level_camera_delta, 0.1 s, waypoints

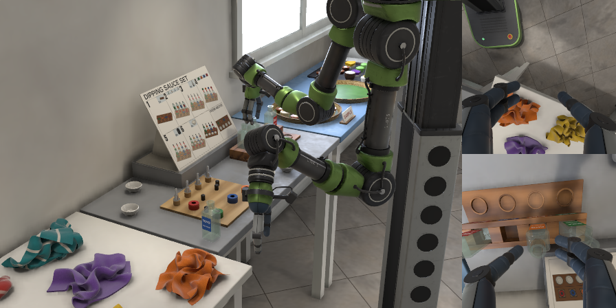R 78 832 2254, 0 100 0, -49 0 -87, 49, tips 0 -33 145, 12 33 147, -12 33 147. L 60 770 1248, 0 100 0, -17 0 -99, 59, tips 0 38 145, 12 -38 146, -12 -38 146. Base. Camera 968, -1 40 92, 100 1 0

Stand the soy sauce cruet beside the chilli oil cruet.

R475467441504524503509t500495500i500504500m500504500 L500500499500500500501t500500500i500500500m500500500 B500500500
